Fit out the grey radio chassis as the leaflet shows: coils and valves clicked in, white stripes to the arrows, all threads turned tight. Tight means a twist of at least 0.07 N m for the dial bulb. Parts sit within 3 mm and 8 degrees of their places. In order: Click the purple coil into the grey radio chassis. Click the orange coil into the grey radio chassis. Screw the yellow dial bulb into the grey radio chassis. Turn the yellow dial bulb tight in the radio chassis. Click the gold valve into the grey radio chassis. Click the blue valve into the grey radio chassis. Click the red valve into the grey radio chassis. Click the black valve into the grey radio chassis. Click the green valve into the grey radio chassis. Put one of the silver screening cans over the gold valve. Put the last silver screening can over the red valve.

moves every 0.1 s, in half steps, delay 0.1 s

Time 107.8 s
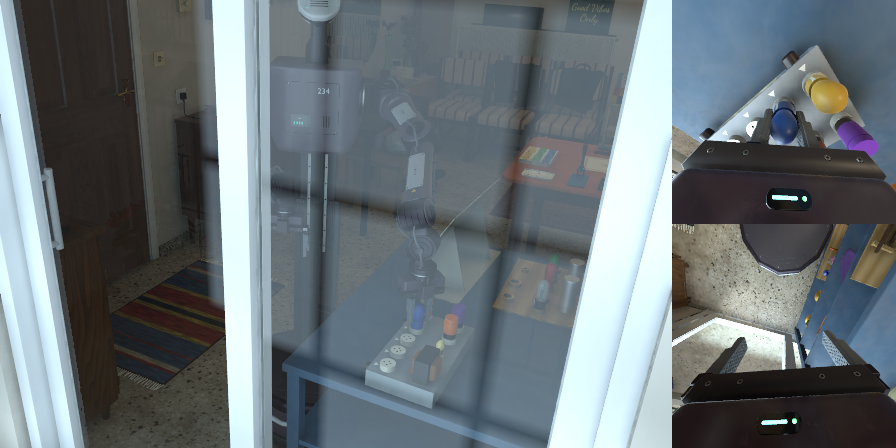C523 R474708673500600500600500491110e435679750 L565717602501600500596500529032e566617671

L498506503
hold
L498502503
L498500503
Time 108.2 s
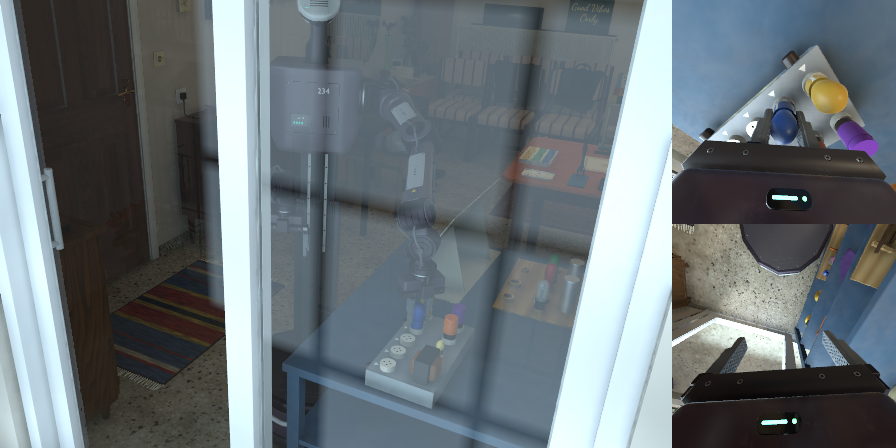C523 R474707673500600500600500491110e435679751 L565717602501600500596499529032e566617671

L499496504
L499494504
hold
hold
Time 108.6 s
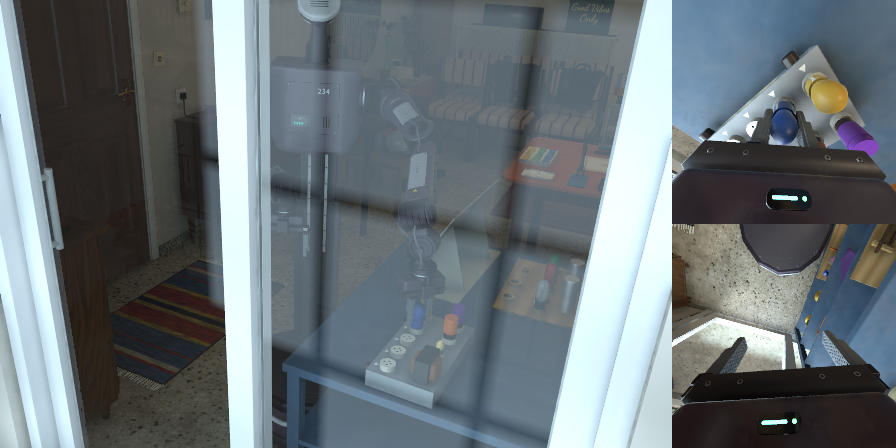C523 R474708673500600500600500491110e435679751 L565717602500600500596500529032e568617671

hold
L498504503
L498512503500502500512
L499514504
hold
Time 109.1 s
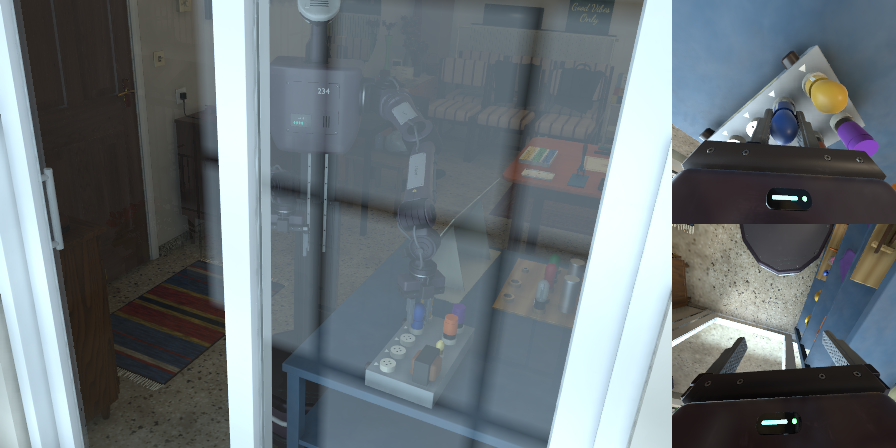C523 R474707674500600500600500491110e435679751 L565717602500600500596500529032e567617671

hold
hold
L498494506
hold
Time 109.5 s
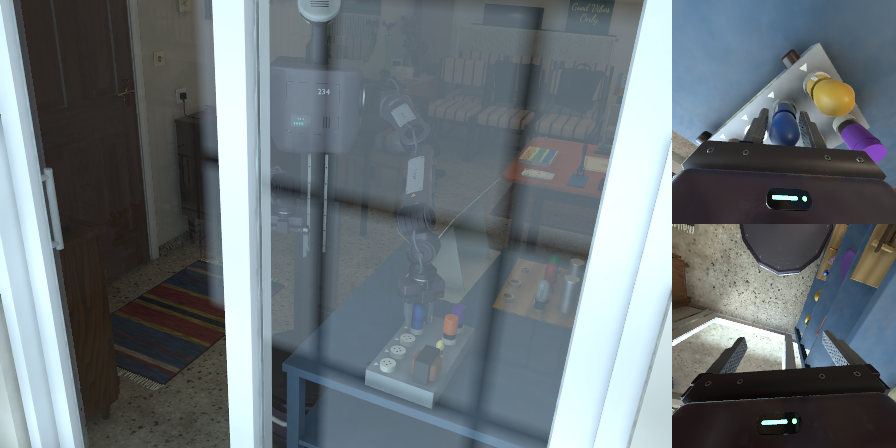C523 R474708672500600500600500491110e435679751 L565720602500600501596499529044e566618671

hold
hold
hold
hold
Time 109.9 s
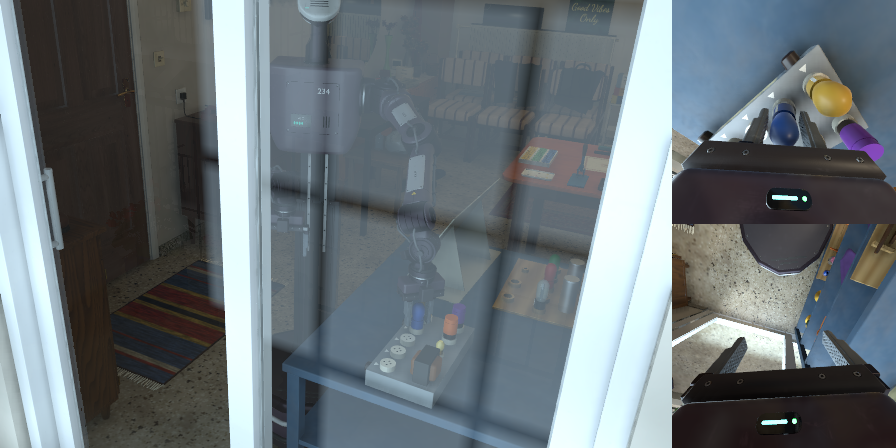C523 R474707673500600500600500491110e435679751 L564719602500600500596500529044e566618671

L499474504
L498450506
L499432507
L503424510
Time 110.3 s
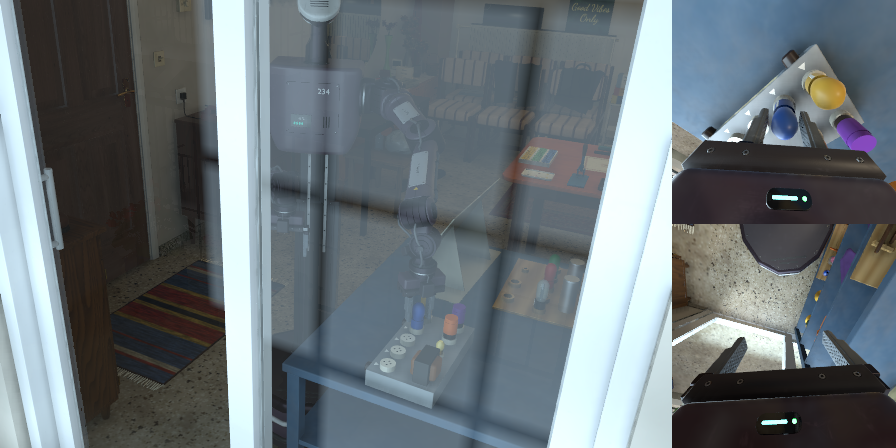C523 R474708673500600500600500491110e435679751 L564714602500600500596500529044e569615671

L507418511e526452505
L515422517e531450509
L529432525
L543442536
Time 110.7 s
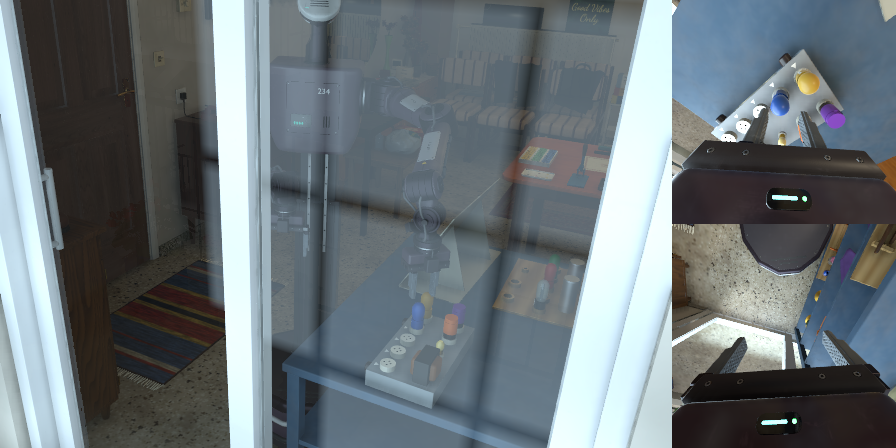C523 R474708673500600500600500491110e435679751 L567697604500600500596500528044e578603674

L558456546
L572472554500504500500
L580486563500506500500
L583496566500506500507
